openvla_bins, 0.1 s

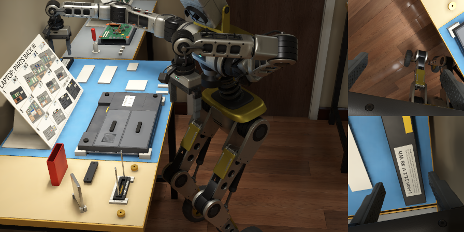R -517 -293 2224, 4 84 54, -100 -1 10, 66. L 32 -30 1467, 3 83 55, -57 -44 70, 110. Base. Camera 1054, -3 -83 -55

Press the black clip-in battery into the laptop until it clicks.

128 128 128 128 128 128 153 128 128 128 128 128 128 255 128 128 128
